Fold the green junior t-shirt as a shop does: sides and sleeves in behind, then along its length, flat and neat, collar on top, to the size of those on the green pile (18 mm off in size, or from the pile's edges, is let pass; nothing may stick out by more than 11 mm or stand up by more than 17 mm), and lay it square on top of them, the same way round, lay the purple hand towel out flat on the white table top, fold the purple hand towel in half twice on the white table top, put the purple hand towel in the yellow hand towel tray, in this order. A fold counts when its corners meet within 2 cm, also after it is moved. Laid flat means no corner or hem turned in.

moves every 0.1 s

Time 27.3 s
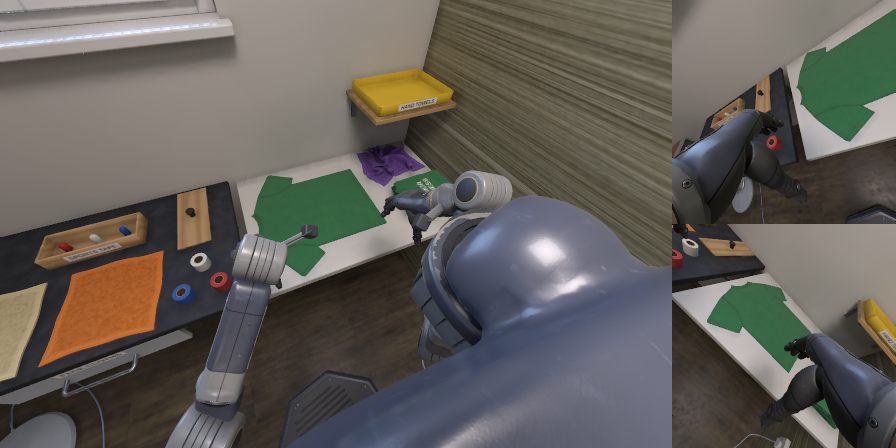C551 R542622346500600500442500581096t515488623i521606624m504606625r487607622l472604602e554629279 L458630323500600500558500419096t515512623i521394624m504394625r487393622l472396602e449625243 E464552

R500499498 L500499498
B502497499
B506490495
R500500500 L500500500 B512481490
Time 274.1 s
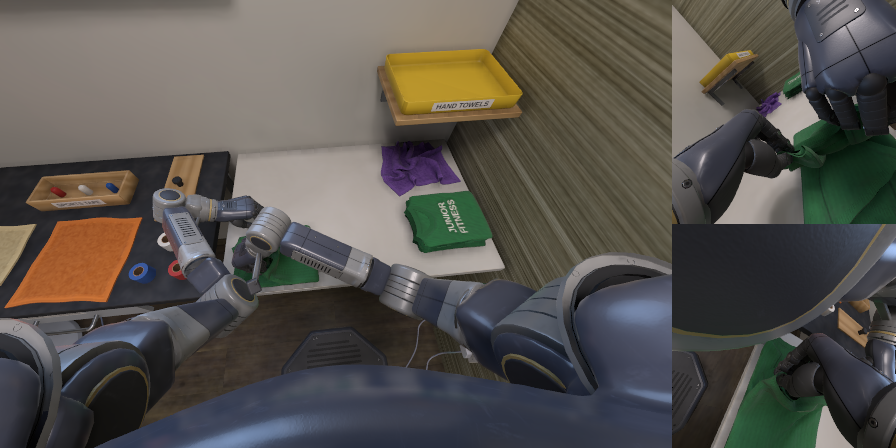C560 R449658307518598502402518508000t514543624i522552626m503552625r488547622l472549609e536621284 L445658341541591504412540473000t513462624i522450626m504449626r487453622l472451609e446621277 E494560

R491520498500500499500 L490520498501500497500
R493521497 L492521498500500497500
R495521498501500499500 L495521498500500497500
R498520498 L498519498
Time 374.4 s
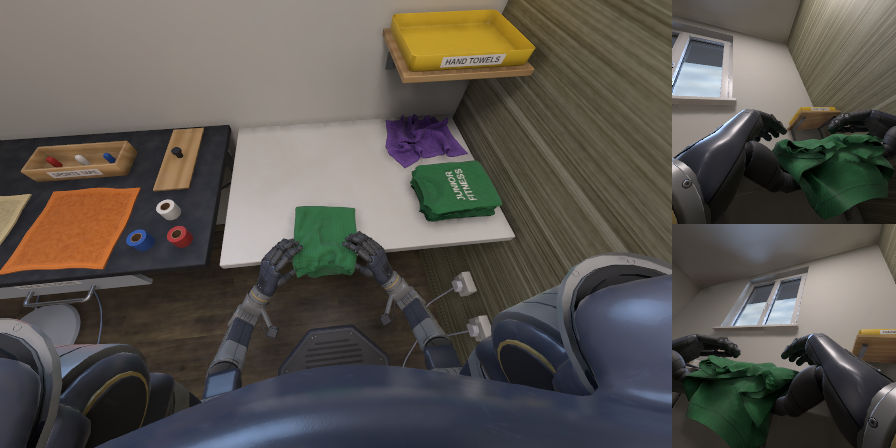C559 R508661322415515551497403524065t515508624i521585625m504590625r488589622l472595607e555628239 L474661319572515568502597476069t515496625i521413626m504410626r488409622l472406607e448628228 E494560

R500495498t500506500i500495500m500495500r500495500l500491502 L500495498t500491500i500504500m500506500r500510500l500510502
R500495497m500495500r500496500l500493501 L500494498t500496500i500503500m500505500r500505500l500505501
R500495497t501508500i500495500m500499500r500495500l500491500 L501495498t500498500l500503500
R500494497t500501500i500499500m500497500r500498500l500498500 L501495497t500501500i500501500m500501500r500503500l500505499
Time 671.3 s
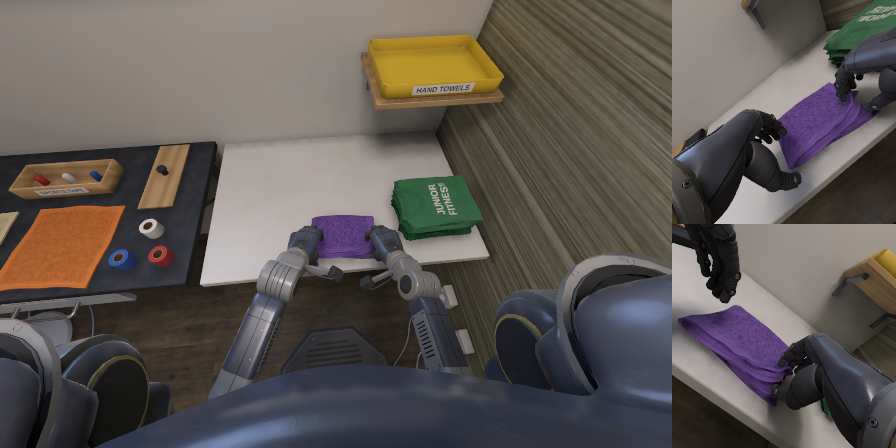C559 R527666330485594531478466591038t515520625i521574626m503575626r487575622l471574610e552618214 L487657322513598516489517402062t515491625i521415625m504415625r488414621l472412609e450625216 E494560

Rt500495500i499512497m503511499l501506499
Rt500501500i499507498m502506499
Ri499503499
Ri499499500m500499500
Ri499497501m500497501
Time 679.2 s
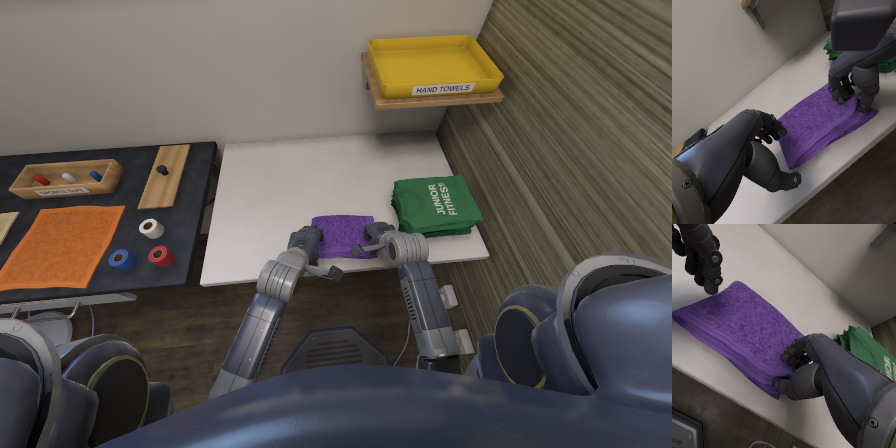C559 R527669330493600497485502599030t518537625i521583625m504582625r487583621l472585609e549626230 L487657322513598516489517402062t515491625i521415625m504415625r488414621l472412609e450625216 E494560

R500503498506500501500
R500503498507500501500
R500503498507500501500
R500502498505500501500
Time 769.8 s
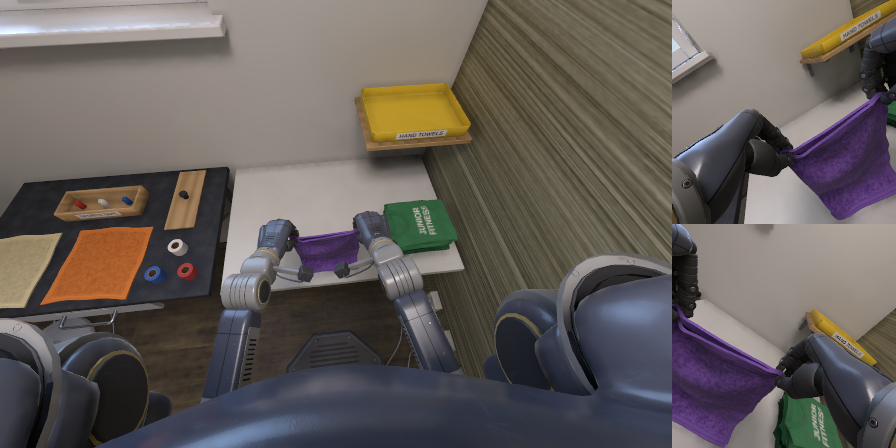C559 R516646332487592537486461591000t515540625i521558626m504553626r488548622l472550609e552620217 L471646328518591538502539408000t514463625i520447626m504448626r488453622l472451610e457620207 E494560

R499511513 L498512513501500500500
R498512513501500500500 L498512514
R498512514 L498512514501500500500
R499513514501500501500 L498512514502500500500
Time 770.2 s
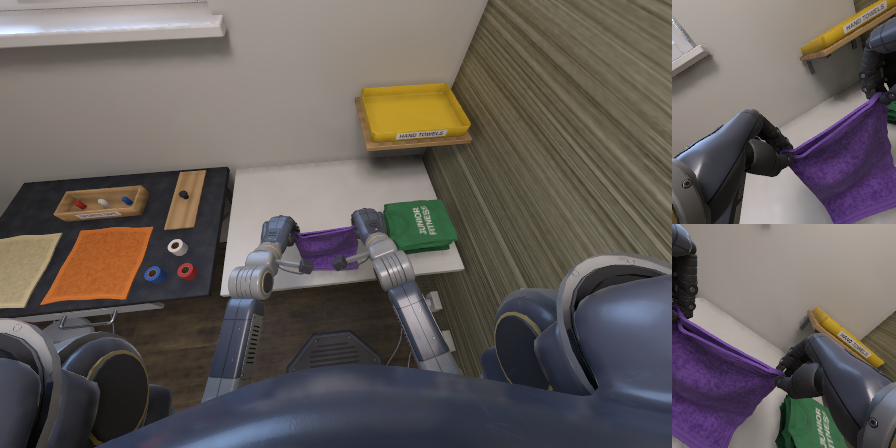C559 R515652339488591539487460591000t515540625i521558626m504553626r488548622l472550609e552623222 L471652334518590539502540408000t514463625i520447626m504448626r488453622l472451610e455623213 E494560

R499513514 L498513513
R499513513501500500500 L498513513501500500500
R498513513502500500500 L498513513501500500500
R499514512 L498514513502500500500
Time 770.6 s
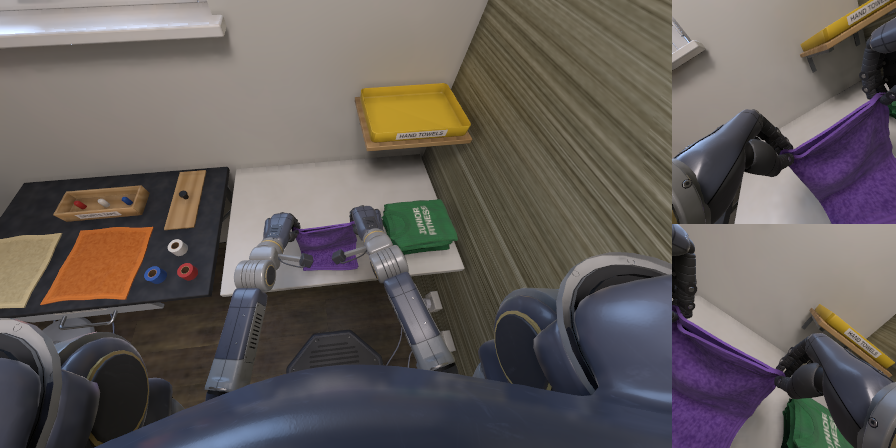C559 R514658345487591540487458590000t515540625i521558626m504553626r488548622l472550609e551625228 L470658340518589541502541409000t514463625i520447626m504448626r488453622l472451610e453625218 E494560

R499513512502500500500 L499514512
R499513512 L499513511
R499513511501500500500 L498513511501500500500
R499512511501500500500 L498512511502500500500
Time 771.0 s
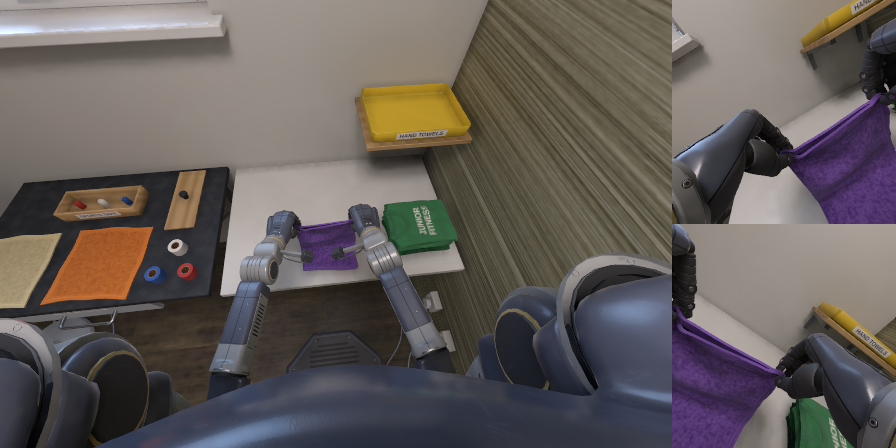C559 R514664351487590542487457589000t515540625i521558626m504553626r488548622l472550609e551627233 L469664346519589542502543410000t514463625i520447626m504448626r488453622l472451610e451627224 E494560

R499512510 L499512510
R499512509501500501500 L499512509501500501500
R499512508502500501500 L499511509
R499511508 L499511508501500500500
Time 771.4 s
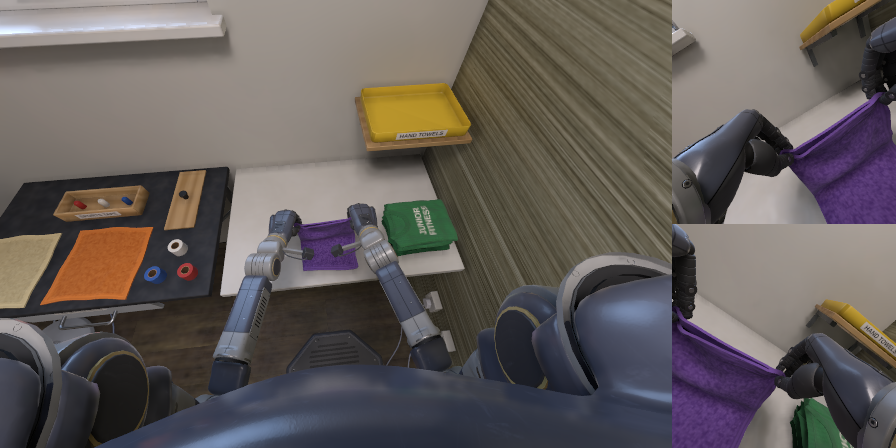C559 R513670356486589544487455588000t515540625i521558626m504553626r488548622l472550609e551628237 L469670351518588544502544410000t514463625i520447626m504448626r488453622l472451610e449628228 E494560

R499510507 L499510507502500500500
R500509506501500500500 L499509506
R499508505 L499508505
R500507505 L499507504
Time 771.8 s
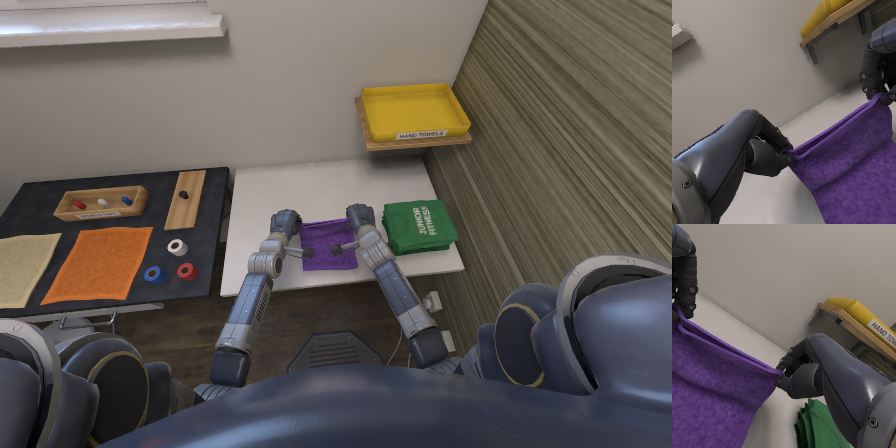C559 R513674359486588545487454588000t515540625i521558626m504553626r488548622l472550609e551629241 L468674354518587545502546411000t514463625i520447626m504448626r488453622l472451610e448629232 E494560

R500506504 L500506504501500500500
R499505503501500500500 L500506503
R500504503 L499504502
L500501501
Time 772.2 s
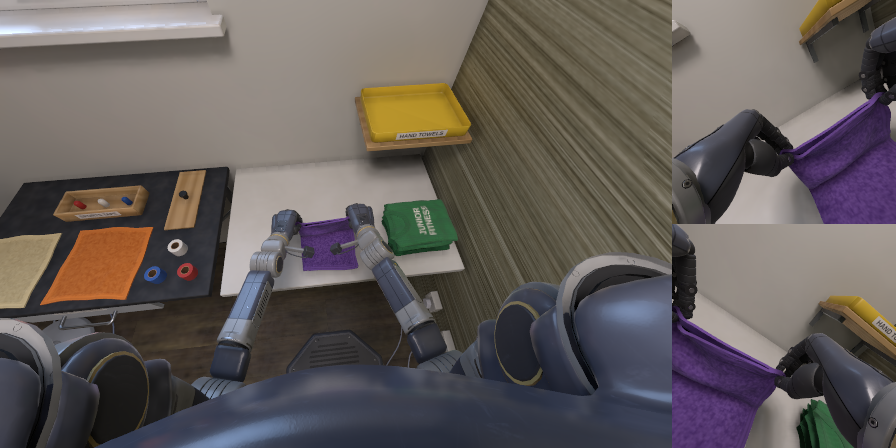C559 R513677361486588545487453587000t515540625i521558626m504553626r488548622l472550609e552629244 L468677356518587546502546411000t514463625i520447626m504448626r488453622l472451610e447629234 E494560

L500500500
hold
hold
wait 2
R501500500
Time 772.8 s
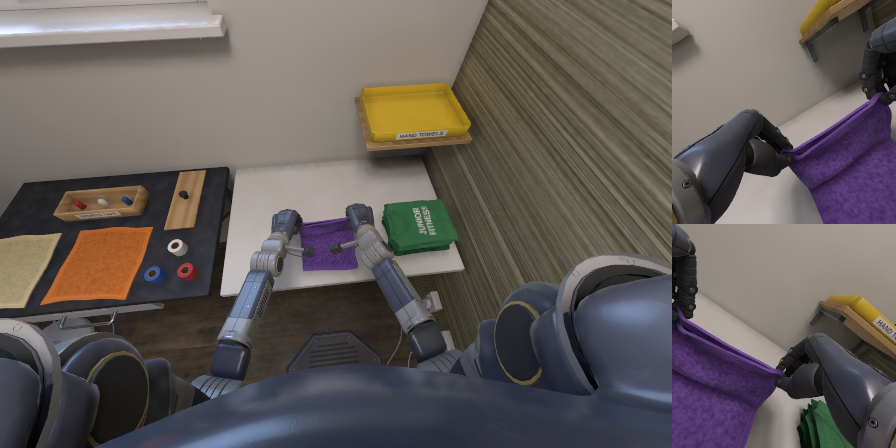C559 R513677361486588545487453587000t515540625i521558626m504553626r488548622l472550609e552629244 L468677356518587546502546411000t514463625i520447626m504448626r488453622l472451610e447629235 E494560

L501500499
hold
hold
hold
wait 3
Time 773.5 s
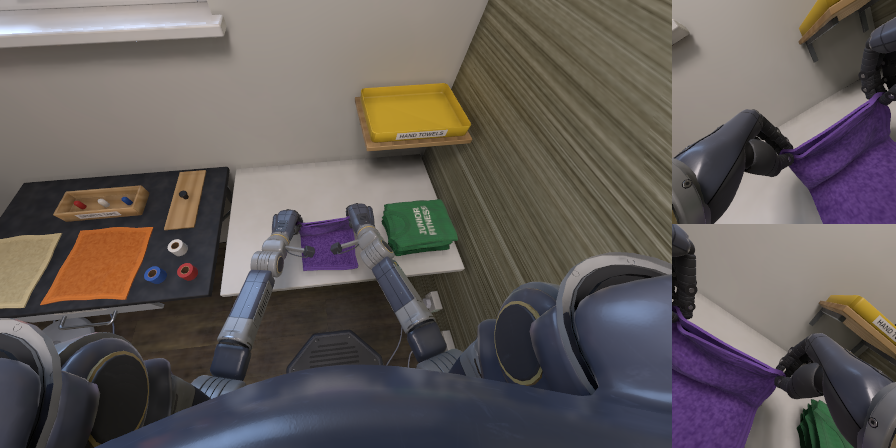C559 R513677361486588545487453587000t515540625i521558626m504553626r488548622l472550609e552629244 L468677356518587546502546411000t514463625i520447626m504448626r488453622l472451610e447629235 E494560

R501500495 L500500496
R501502491499500500500 L501501492499500500500
R502503489498500500500 L501503488498500500500
R502503487498500500500 L501504487498500500500
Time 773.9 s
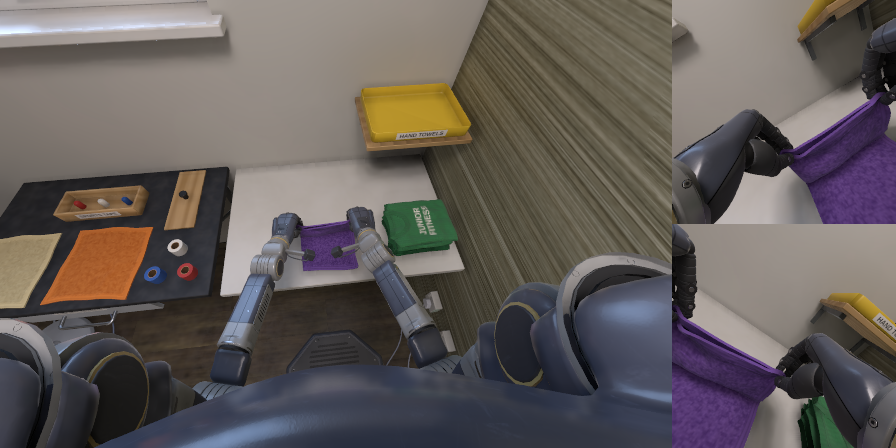C559 R513678358486589544487455588000t515540625i521558626m504553626r488548622l472550609e551629242 L469679353518588544502545411000t514463625i520447626m504448626r488453622l472451610e448629232 E494560

R502505485498500500500 L502505486498500500500
R501507485497500499500 L501507485498500500500
R501508486497500499500 L501509485497500500500
R502509486498500500500 L502509486497500500500
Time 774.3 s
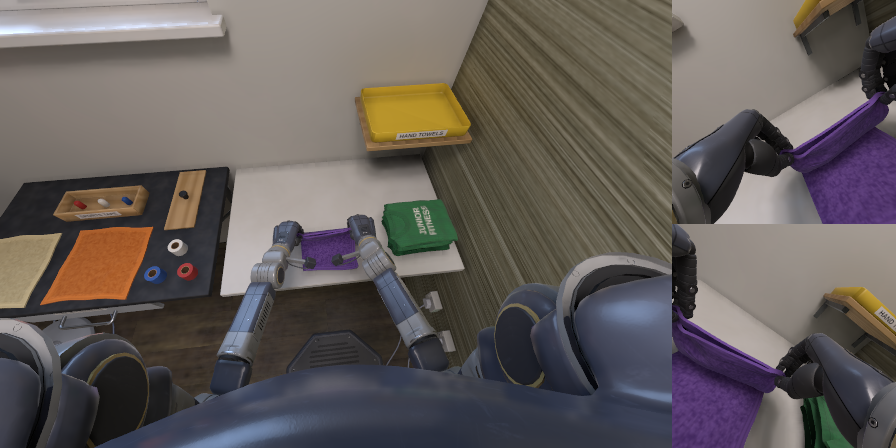C559 R514682352487591540487458590000t515540625i521558626m504553626r488548622l472550609e550628237 L469682347518589541502541409000t514463625i520447626m504448626r488453622l472451610e449628228 E494560

R502511486498500500500 L502510486498500500500
R502511487498500500500 L501511487498500500500
R501511489498500500500 L501511488498500500500
R501511490498500500500 L501510490498500500500
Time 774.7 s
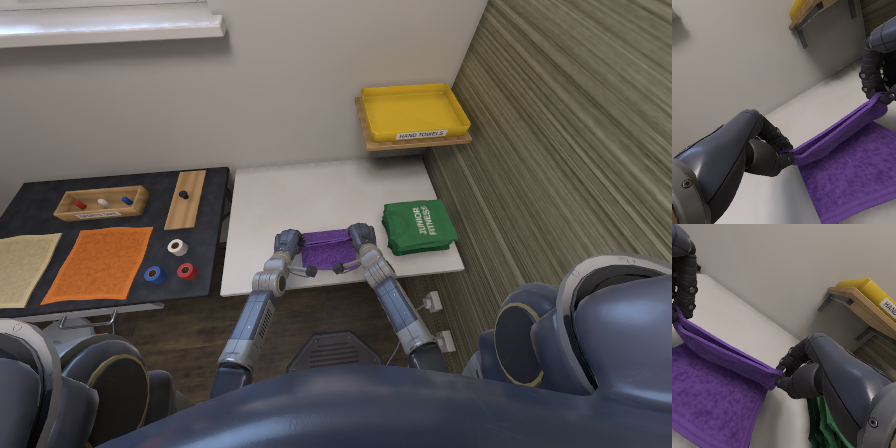C559 R514687347487592537487461591000t515540625i521558626m504553626r488548622l472550609e549627234 L470687342518591538502538408000t514463625i520447626m504448626r488453622l472451610e449628225 E494560

R501509492 L501509493
R501507494499500499500 L500507495499500500500
L500504496
hold
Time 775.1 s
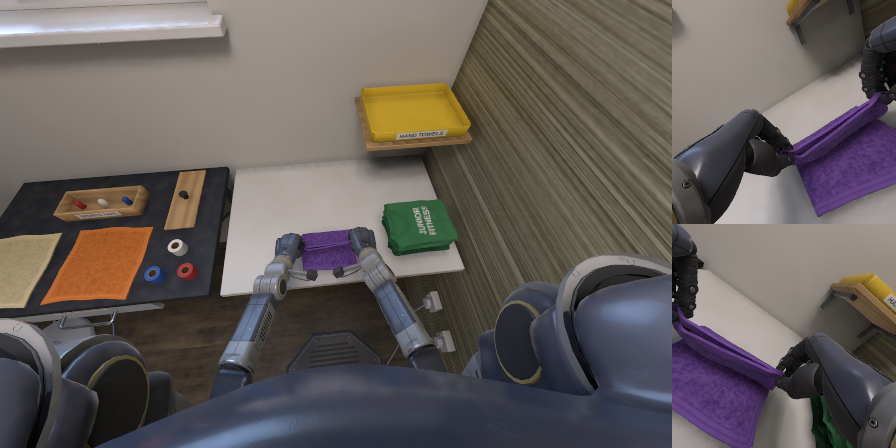C559 R515690345488592536486462592000t515540625i521558626m504553626r488548622l472550609e549627233 L470690340518591537502537407000t514463625i520447626m504448626r488453622l472451610e449627225 E494560

R500500499
hold
hold
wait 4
R501501496499501500500 L501501497500501500500
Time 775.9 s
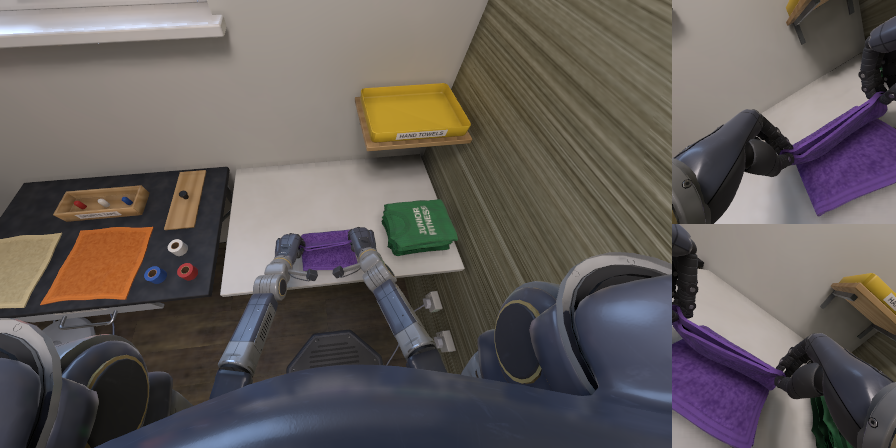C559 R515690345488592536486463592000t515540625i521558626m504553626r488548622l472550609e548627233 L470690340518591537502537407000t514463625i520447626m504448626r488453622l472451610e449627224 E494560

R502503493 L502503496499501500500
R503505491499502500500 L503505494499502500500
R504506490498502500500 L502506492498502500500
R503507490498502500500 L503507492498502500500
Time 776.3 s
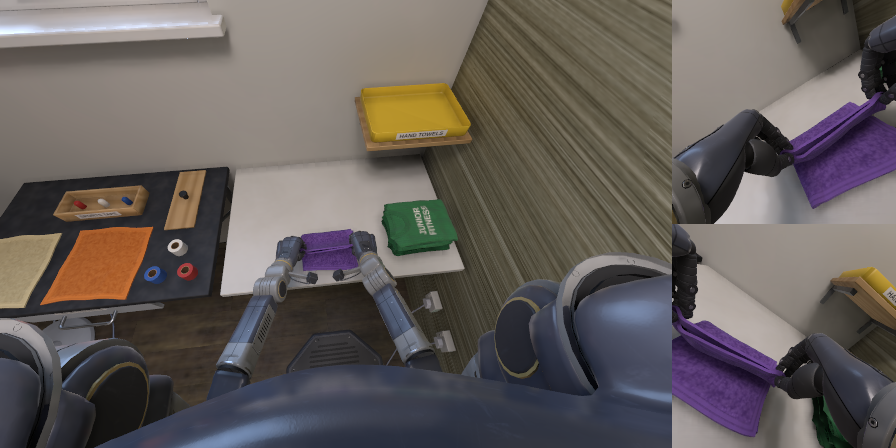C559 R516692341489593534489465593000t515540625i521557626m504553626r488548622l472550609e547626230 L471692338519592534500535406000t514463625i520447626m504448626r488453622l472451610e448627224 E494560

R503508489498502500500 L502508492498502500500
R503509490498502500500 L503509492498501500500
R502509491498501500500 L502509493498501500500
R502507492498501500500 L501507494498501500500
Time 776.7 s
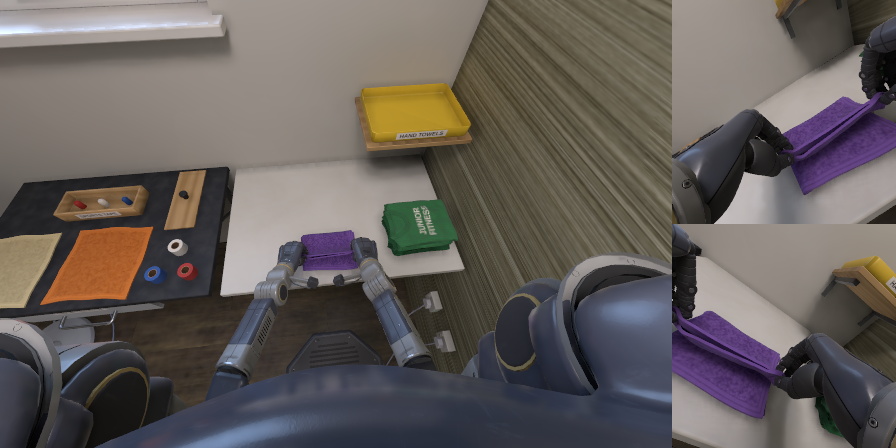C559 R517696337490594531491468594000t515540625i521557626m504553626r488548622l472550609e544625228 L472696334520593531498532405000t515463625i520447626m504448626r488453622l472451610e446627224 E494560

R502505494 L502505495498501500500
R501503497499500500500
hold
hold
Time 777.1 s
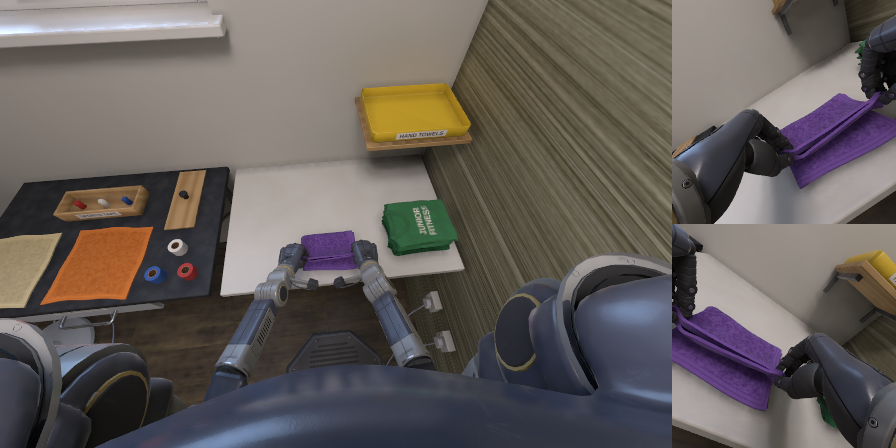C559 R517698336490595530491469595000t515540625i521557626m504553626r488548622l472550609e544625228 L473698333520593529497530405000t515463625i520447626m504448626r488453622l472451610e446627224 E494560

hold
R501500497 L500500498
R501500495 L501501496
R501501494 L501501494
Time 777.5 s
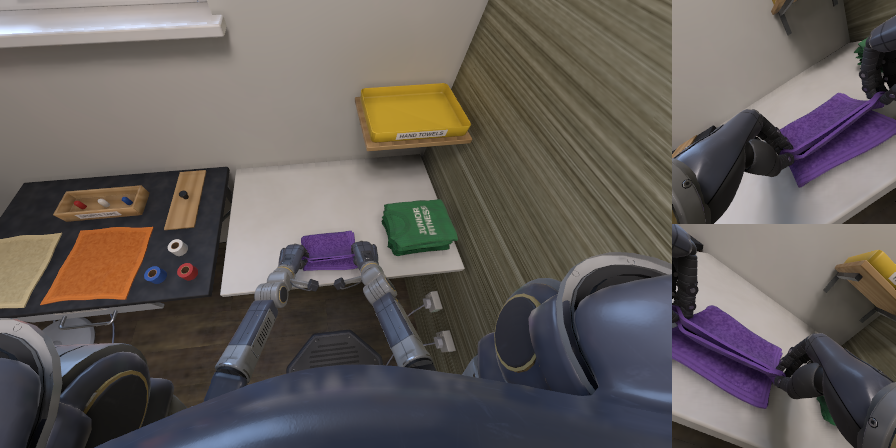C559 R517698335490595530491469595000t515540625i521557626m504553626r488548622l472550609e544624227 L473698332520593529497530405000t515463625i520447626m504448626r488453622l472451610e446627223 E494560

R501502493500501500500 L501502493
R501503493 L502503494500501500500
R500505495 L502505495
R500507496499500499500 L501506496499500501500
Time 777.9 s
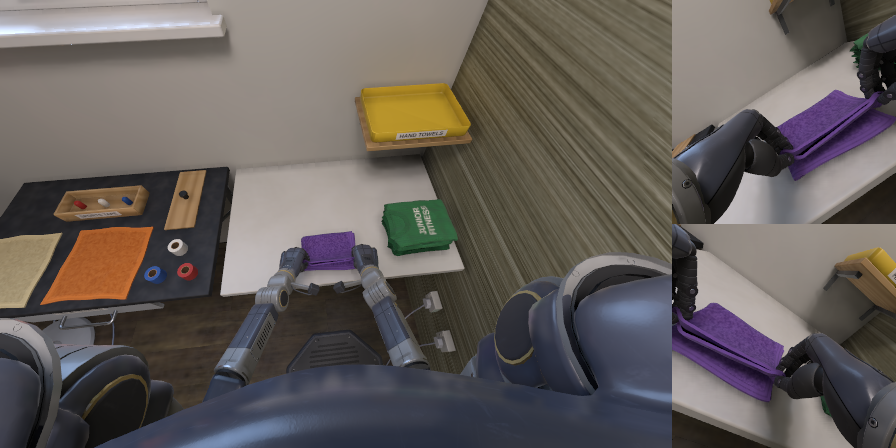C559 R518700333490595530492470595000t515540625i521557626m504553626r488548622l472550609e540624226 L474700330520594529497530405000t515463625i520447626m504448626r488453622l472451610e445627223 E494560

R501508496498500499500 L501507497
R501507497 L501508498499500500500
R500507498499500500500 L502507498
R500507498 L501506498499500500500
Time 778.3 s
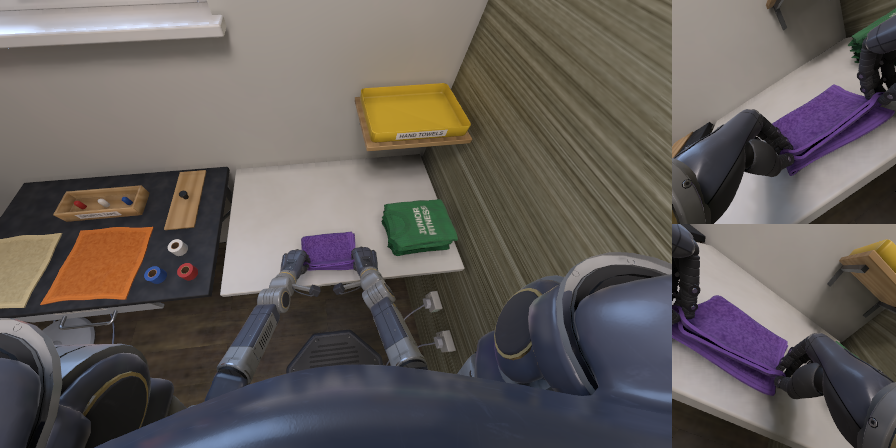C559 R518703332491596528492472596000t515540625i521557626m504553626r488548622l472550609e539624226 L474703330520594527497529404000t515463625i520447626m504448626r488453622l472451610e446627224 E494560

R500506499499500500500 L500506498
R499505499 L500505499499500500500
R500503499 L500504499
R501502499
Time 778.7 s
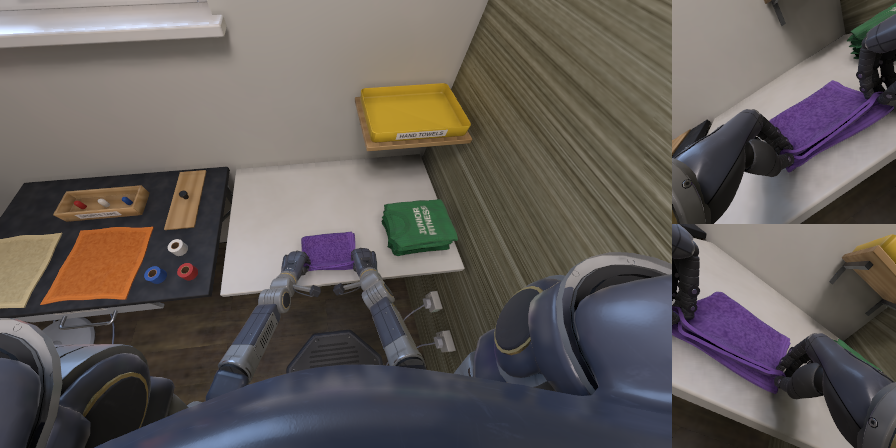C559 R518706332491596527492472596000t515540625i521557626m504553626r488548622l472550609e538624228 L474706329520594526497527404000t515463625i520447626m504448626r488453622l472451610e446628225 E494560

hold
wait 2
Rt499495500
Rt499493500
Rt499493501
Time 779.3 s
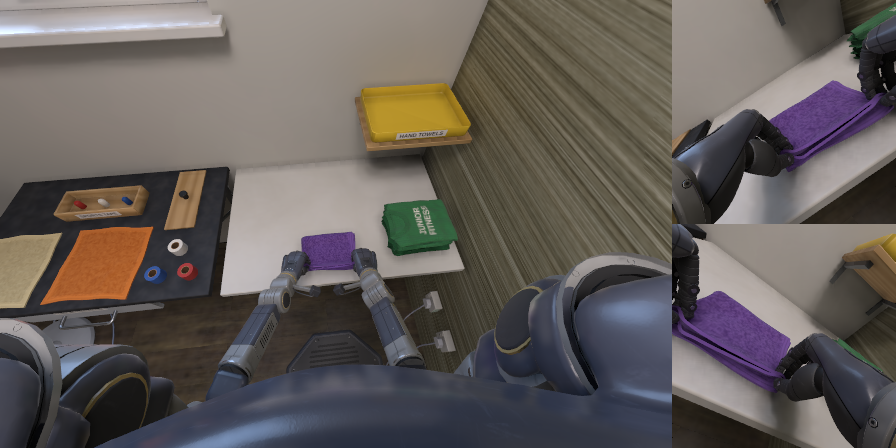C559 R518706332491596527492472596003t515534625i521554624m504550625r488548622l472550609e538624228 L474706329520594526497527404000t515463625i520447626m504448626r488453622l472451610e446628225 E494560

Rt498491500
Rt498491500i500496498
Rt498492500
Rt498490500
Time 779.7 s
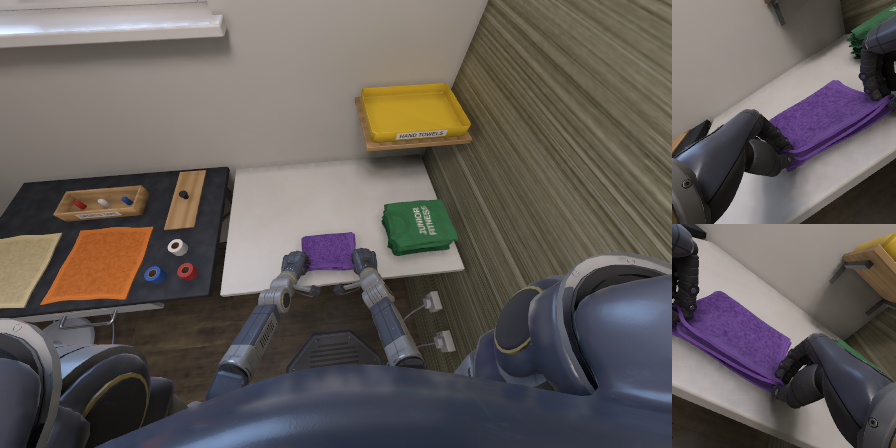C559 R518706332491596527492472596009t513523626i520548622m505546623r488548622l472550609e538624228 L474706329520594526497527404000t515463625i520447626m504448626r488453622l472451610e446628225 E494560

Rt498490499
Rt498491499
Rt498494499
Rt499497500
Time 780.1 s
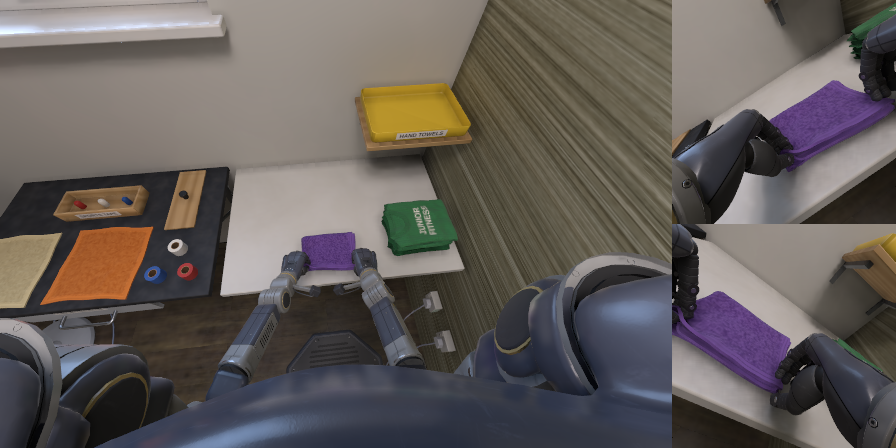C559 R518706332491596527492472596019t511513625i520548622m505546623r488548622l472550609e538624228 L474706329520594526497527404000t515463625i520447626m504448626r488453622l472451610e446628225 E494560

hold
Lt499499499
Lt499508500
Lt499508500
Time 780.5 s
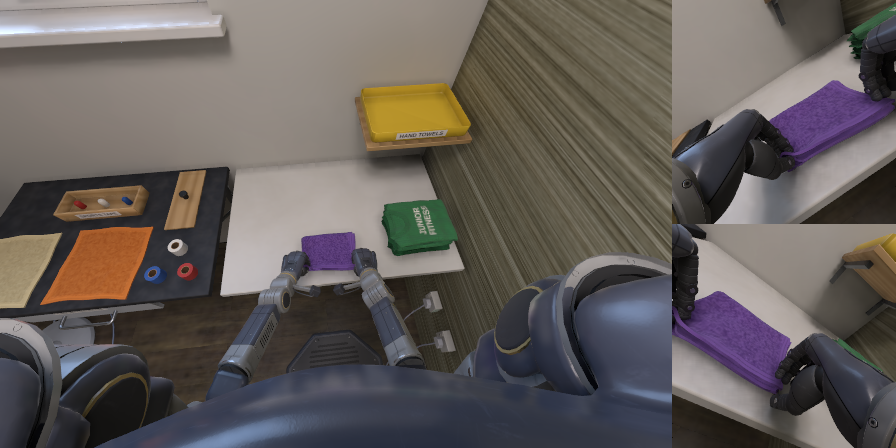C559 R518706332491596527492472596020t510512625i520548622m505546623r488548622l472550609e538624228 L474706329520594526497527404002t513470625i520453624m504452624r488453622l472451610e446628225 E494560

Lt499509500
Lt498510500
Lt498510500
Lt498510499
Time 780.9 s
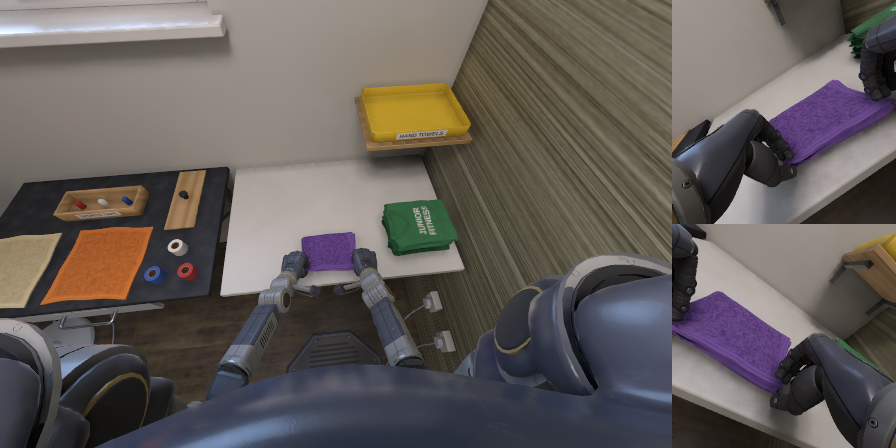C559 R518706332491596527492472596020t510512625i520548622m505546623r488548622l472550609e538624228 L474706329520594526497527404010t511482625i520460621m504454623r488453622l472451610e446628225 E494560

Lt499508499
hold
hold
hold
hold
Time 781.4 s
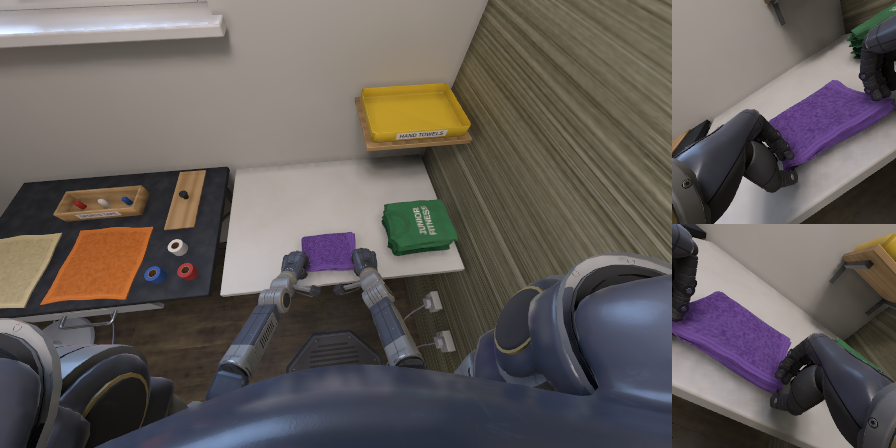C559 R518706332491596527492472596020t510512625i520548622m505546623r488548622l472550609e538624228 L474706329520594526497527404016t510488624i520460621m504454623r488453622l472451610e446628225 E494560

R500497499t505513499i501521503m499522502r500520500l500517501 L501497499t505486500i501480505m500478503r500481500l500484500
R500495499t505505499i500526503m500527502r499532502l500524501 L501495499t505494500i501466504m500473503r500474500l501474500
R500493499i500524503r500527501l501527499 L500493499t504498500i501467503m500472502r499473500l500475500
R500491499t501497500i500514501m500515500r500512499l501516499 L500492499i501479500m500485500r500485500
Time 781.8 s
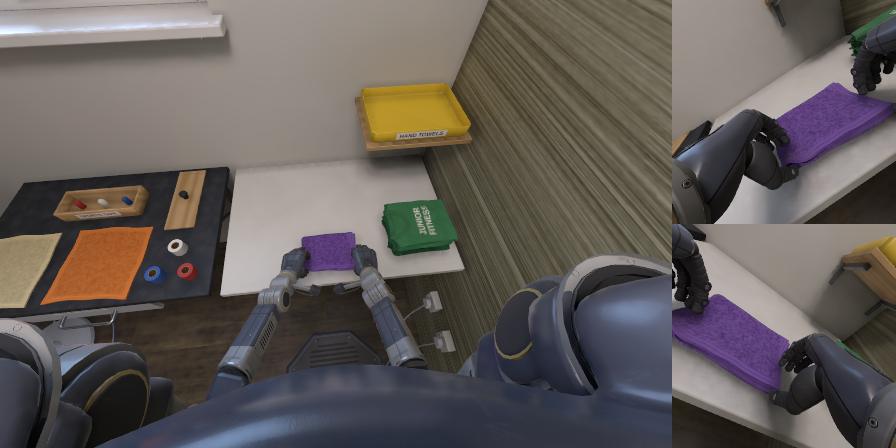C559 R518703332491596527492472596040t515517624i521573625m504572625r487577623l472576610e539624227 L474703329520594526497527404040t515482625i521428625m504426626r487426622l472426610e446627224 E494560

R500491499r500503498 L500491499r500492500l500491499
R500491499r500501499 L500491498
R501490498502500500500 L500490498502500500500i500499500
R501489498504500501500 L500490498504500500500
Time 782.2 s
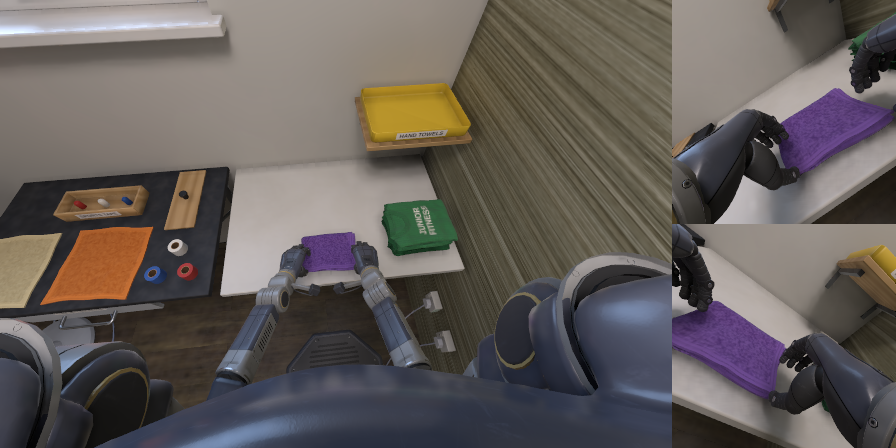C559 R518699331491595529492471595046t515516624i521578625m504578625r487578622l472580610e542623225 L474699329520594528497529404046t515484625i521423625m504423625r487422622l472420609e447627222 E494560

R501490497504500501500 L500490497504500500500
R502491498504499500500 L499490496504500500500
R502492497504499500500 L499492496504500500500
R501492498503500500500 L499493496503500500500
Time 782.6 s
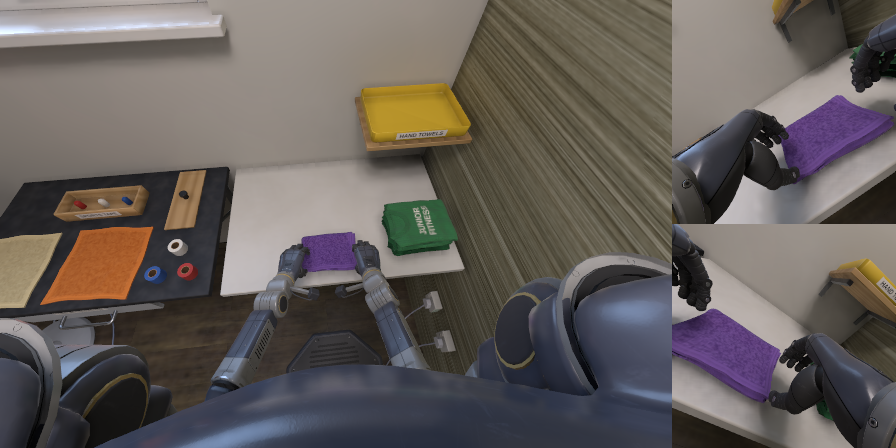C559 R518695331490593534491465593046t515516624i521578625m504578625r487578622l472580610e540622222 L474696328520592533497535406046t515484625i521423625m504423625r487422622l472420609e446626218 E494560

R502494498503500500500 L499493496503499500500
R501495498 L499494497
L500497497501500500500
hold
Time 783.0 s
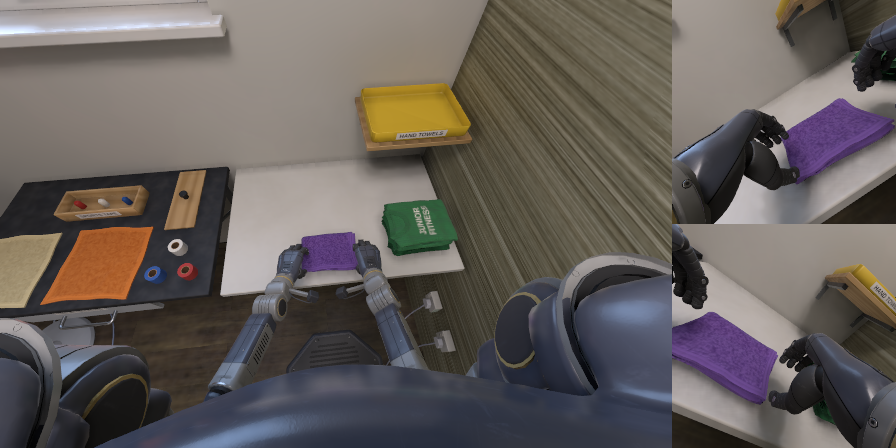C559 R519694331490593536491463593046t515516624i521578625m504578625r487578622l472580610e539621220 L473694327520591536497537407046t515484625i521423625m504422625r487422622l472420609e445625216 E494560

hold
L500500500
hold
R500499499
hold
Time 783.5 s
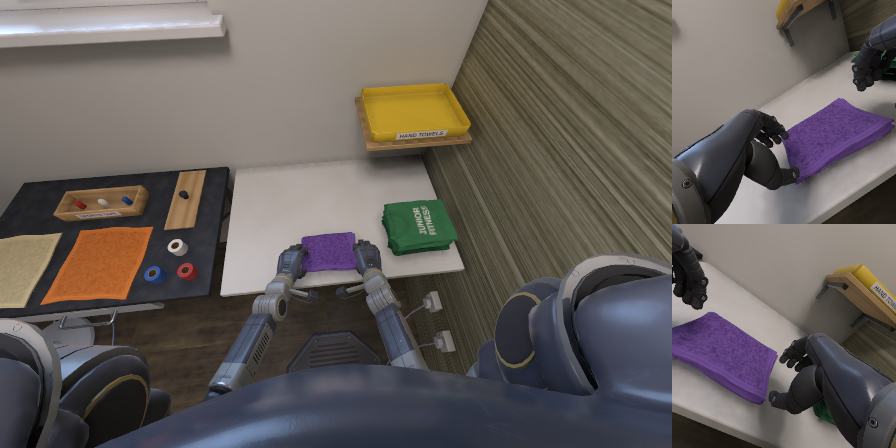C559 R519694331490593536491463593046t515516624i521578625m504578625r487578622l472580610e539621220 L473694327520591536497537407046t515484625i521423625m504422625r487422622l472420609e445625216 E494560

Re501503498 Le501503499
Re503506497 Le502505497
Re505507496 Le502507496
R501499499e506508496 Le502507496
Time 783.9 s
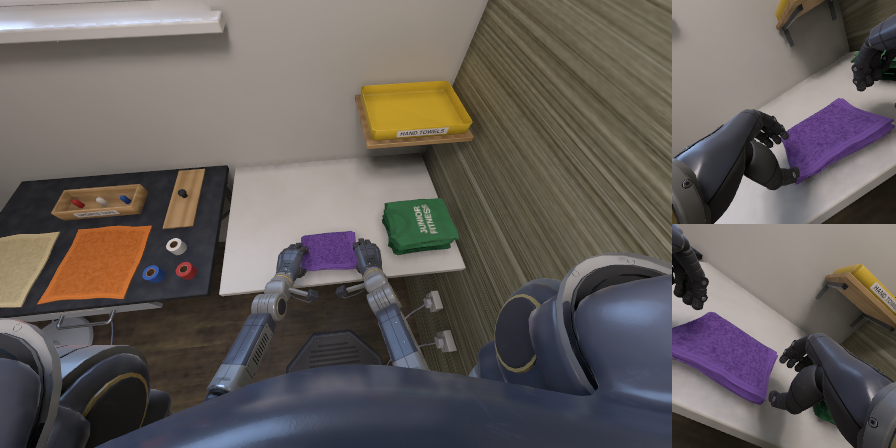C559 R519691331490593536491463592046t515516624i521578625m504578625r487578622l472580610e541620219 L473691327520591536497537407046t515484625i521423625m504422625r487422622l472420609e446624215 E494560

Re507509496 L500499499e503508495
Re508510496 Le504509495
Re509511496 Le505510495
Re510513496 Le505511495
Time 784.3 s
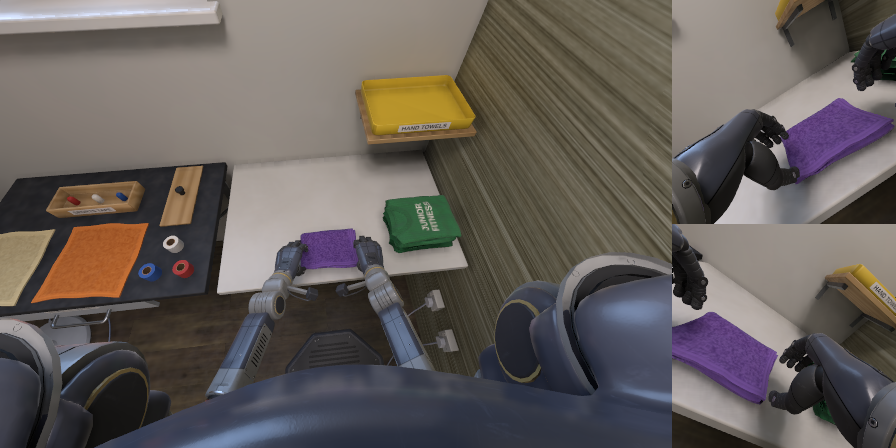C559 R519686331490593536491463593046t515516624i521578625m504578625r487578622l472580610e544620218 L473686327520591536497537407046t515484625i521423625m504422625r487422622l472420609e448623213 E494560

Re510514496 Le505512495
Re511515497 Le506513494
Re511516497 Le506514495
Re510517497 L500498500e505515495
